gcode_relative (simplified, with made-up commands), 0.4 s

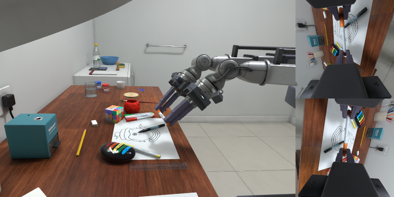R 764 -93 834, 67 23 -70, 70 12 70, 11. L 747 13 834, 71 2 -70, -70 -12 -71, 9. Camera 872 568 1089, -9 -95 -31, -100 8 4

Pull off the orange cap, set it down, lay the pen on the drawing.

T1 G91 G1 X2.9 Y-13.0 Z-0.2 A0.0 B0.0 C0.0 S0.0
T2 G91 G1 X-2.9 Y12.8 Z0.1 A0.0 B0.0 C0.0 S0.0
